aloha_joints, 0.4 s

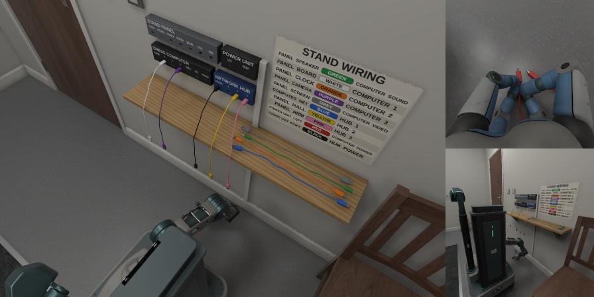R joints 103 0 98 67 -45 33 33, 172 -465 33, 66 23 -72, -24 -84 -49, 7, tips 0 -14 157, 21 0 124, 0 12 160, -11 0 161. Torso joints 26. Base. Camera -399 66 1693, 35 -50 -80, -82 -58 0
[1.789, -0.008, 1.707, 1.164, -0.787, 0.573, 0.570, 0.04, 0.000, -0.014, 0.157, 0.021, 0.000, 0.124, 0.000, 0.012, 0.160, -0.011, 0.000, 0.161, 0.026, 0.000, 0.000, 0.000]

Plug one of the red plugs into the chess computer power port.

[1.789, -0.016, 1.675, 1.200, -0.775, 0.572, 0.563, 0.00, 0.000, -0.015, 0.157, 0.021, 0.000, 0.125, 0.000, 0.006, 0.158, -0.005, 0.000, 0.160, 0.026, 0.000, 0.000, 0.000]
